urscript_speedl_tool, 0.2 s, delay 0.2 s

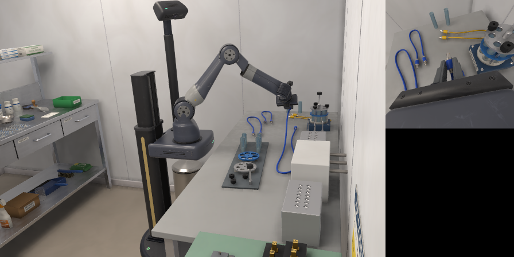R 505 556 1933, 34 60 72, 93 -10 -36, 16. Base. Camera 692, -3 31 95, 100 9 0

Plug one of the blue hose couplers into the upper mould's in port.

speedl(in_tool([0.062, 0.138, -0.168, -0.41, 0.10, -0.07]), a=5)
rq_move(255)
set_base([0.000, 0.000, 0.00])
